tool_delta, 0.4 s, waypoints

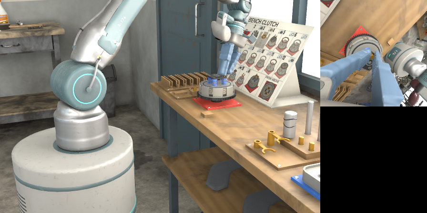R 209 329 1358, -28 92 -29, -63 -40 -67, 9. Base. Camera 437, -1 31 95, 100 3 0

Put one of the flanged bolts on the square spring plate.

R500499503500496508492 B500499500
